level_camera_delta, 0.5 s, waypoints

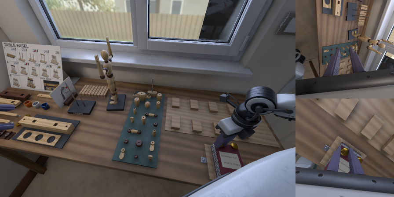R 306 500 238, 0 100 0, 96 0 29, 24. L -313 218 163, 25 77 59, -15 -57 81, 30. Base. Camera 567, 0 70 71, 100 0 0

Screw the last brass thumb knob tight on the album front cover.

R500500500500636500490 L500500500 B500500500
